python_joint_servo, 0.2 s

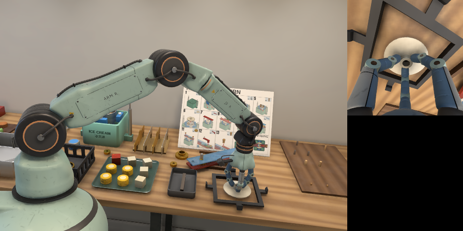R joints 73 58 70 10 50 -69, 152 -605 27, -1 0 -100, 98 -19 -1, 24, tips 0 -19 147, 19 11 147, -17 10 147. Torso joints 261. Base. Camera -745 -293 679, 92 -6 -39, -4 -100 5
arm.servo_j([1.270, 1.018, 1.215, 0.182, 0.875, -1.197])
arm.gripper.move(0.024)
arm.move_thumb(0.000, -0.019, 0.147)
arm.move_index(0.019, 0.011, 0.147)
arm.move_middle(-0.017, 0.010, 0.147)
torso.move(0.261)
base.move(0.000, 0.000, 0.000)

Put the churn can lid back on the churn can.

arm.gripper.move(0.009)
arm.move_thumb(0.000, -0.015, 0.146)
arm.move_index(0.016, 0.009, 0.146)
arm.move_middle(-0.014, 0.008, 0.145)
